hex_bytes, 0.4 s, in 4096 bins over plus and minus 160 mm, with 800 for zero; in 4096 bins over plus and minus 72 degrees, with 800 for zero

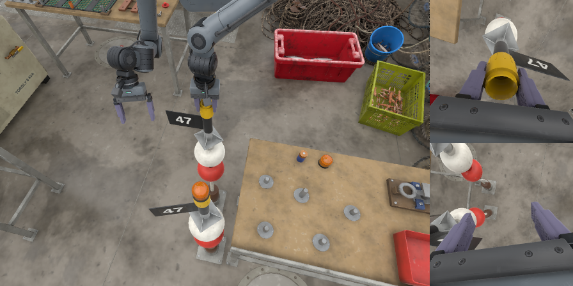R -286 697 521, 5 90 -43, -100 0 -10, 94. L -41 698 567, 0 100 0, -100 0 7, 50. Base. Camera 1808, -1 86 51, 100 1 0

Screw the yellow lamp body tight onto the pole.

8008008008008008000008028047FE7F6805CCD88E800800800
